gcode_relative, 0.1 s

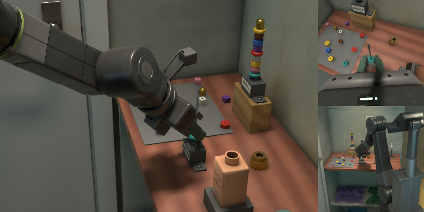R 644 39 924, 65 4 -76, 7 -100 0, 23. Camera 121 -592 1468, 49 70 -51, 82 -57 0

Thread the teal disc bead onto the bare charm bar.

G91 G1 X0.5 Y-0.7 Z-0.9 A0.0 B0.0 C0.0 S35.5
